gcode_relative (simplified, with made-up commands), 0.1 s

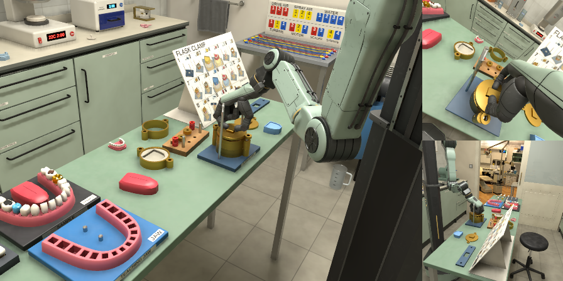R 156 -448 940, 4 13 -99, 66 -75 -7, 8, tips 21 37 129, 24 74 131, 8 54 76, -14 52 68. Base. Camera 567 557 1489, -28 -83 -48, -95 29 6

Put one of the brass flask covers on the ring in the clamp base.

G91 G1 X0.8 Y-0.5 Z-1.3 A0.0 B0.0 C0.0 S0.0
